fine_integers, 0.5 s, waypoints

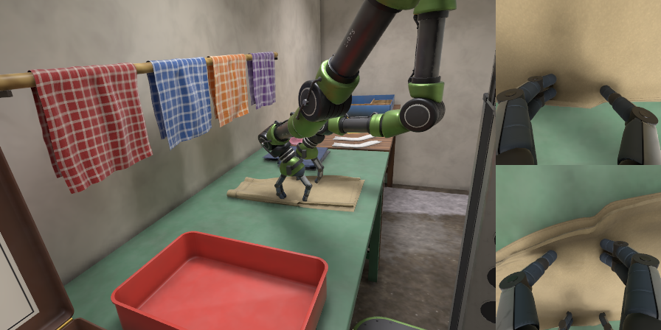R 470 -298 23, 0 0 -100, -100 -7 0, 64, tips 0 -41 145, 12 40 147, -12 40 146. L 456 -111 23, 0 0 -100, -100 -7 0, 65, tips 0 42 145, 12 -40 146, -12 -41 146. Base. Camera 49 830 521, 50 -80 -33, -86 -50 -10
46974,-29773,2282,-22928,21446,40,6422,0,-4137,14528,1152,4007,14687,-1152,3983,14646,45643,-11147,2333,-22935,21450,63,6527,0,4172,14510,1151,-4036,14645,-1151,-4094,14645,0,0,0

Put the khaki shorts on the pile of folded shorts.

47013,-29707,1711,-22795,21607,81,6474,0,-4164,14529,1152,4042,14690,-1151,4019,14648,45759,-11128,1619,-22781,21615,0,6661,0,4199,14511,1152,-4071,14648,-1152,-4056,14643,-8,-31,0
